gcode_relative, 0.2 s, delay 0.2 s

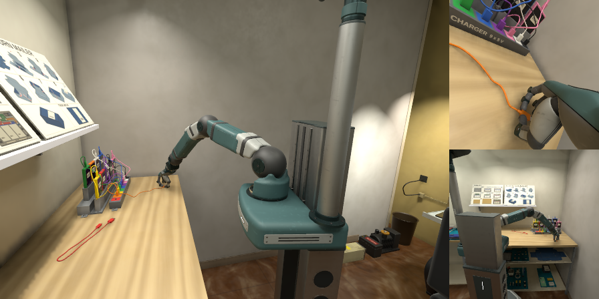R 527 -573 -4, -4 -8 -100, 71 -71 3, 1, tips 17 35 106, 24 56 107, 7 45 64. Base. Camera 251 696 501, -6 -98 -20, -100 6 3

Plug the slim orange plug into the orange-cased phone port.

G91 G1 X0.0 Y0.0 Z0.0 A0.0 B0.0 C0.0 S0.0
M100 (thumb) 0.6 -3.3 1.3
M100 (index) 0.0 2.0 1.1
